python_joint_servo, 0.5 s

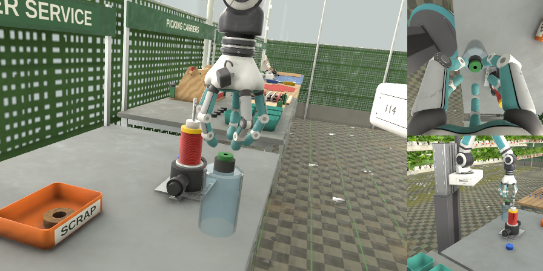R joints 19 14 132 0 34 57, 422 -127 191, 0 0 -100, 25 -97 0, 54, tips 0 -35 146, 33 -11 147, 21 29 146, -20 28 146, -33 -11 147. Torso joints 716. Base. Camera 545 454 353, -13 -96 -27, -99 11 9
arm.servo_j([0.338, 0.246, 2.301, -0.005, 0.594, 0.988])
arm.gripper.move(0.054)
arm.move_thumb(0.000, -0.035, 0.146)
arm.move_index(0.033, -0.011, 0.147)
arm.move_middle(0.021, 0.029, 0.146)
arm.move_ring(-0.020, 0.028, 0.146)
arm.move_little(-0.033, -0.011, 0.147)
torso.move(0.716)
base.move(0.000, 0.000, 0.000)

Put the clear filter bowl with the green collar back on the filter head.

arm.servo_j([0.339, 0.312, 2.302, -0.005, 0.528, 0.988])
arm.move_ring(-0.021, 0.029, 0.146)
